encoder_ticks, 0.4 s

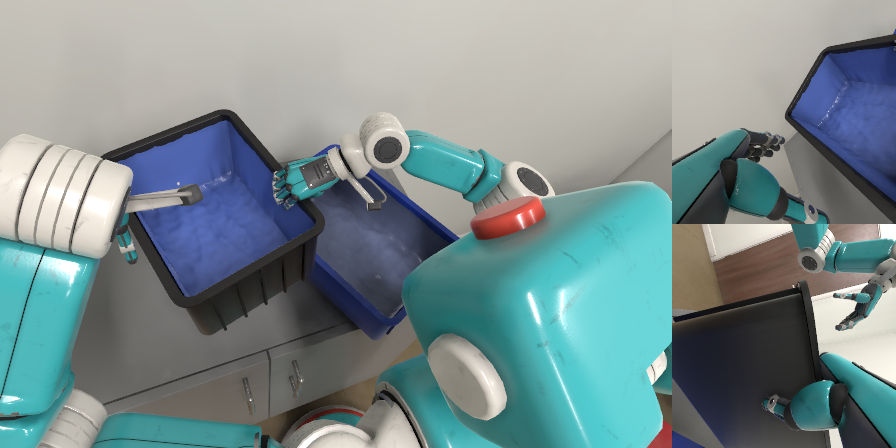R joints 89 21 -73 87 106 -51 -51, 375 83 233, 29 36 -89, -26 92 29, 0, tips 10 23 83, 15 31 82, 3 33 82, -9 35 81, -19 39 72. L joints 105 71 -48 107 81 -112 39, 313 278 350, -1 0 -100, -98 -19 1, 63, tips 10 8 81, 14 -69 82, 3 -70 83, -8 -70 80, -19 -69 68. Torso joints 352. Camera 59 202 696, 47 -31 -83, -36 -92 14
3064,2289,1217,3040,3258,1471,1463,0,10,23,83,15,31,82,3,33,82,-9,35,81,-19,39,72,3247,2854,1498,3262,2966,773,2493,63,10,8,81,14,-69,82,3,-70,83,-8,-70,80,-19,-69,68,352

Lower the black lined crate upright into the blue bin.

3000,2466,1309,3060,3410,1325,1246,0,15,51,66,12,19,76,3,29,80,-8,29,78,-18,37,72,3245,2857,1498,3263,2966,776,2490,63,10,8,81,14,-69,82,3,-70,83,-8,-70,80,-19,-69,68,353
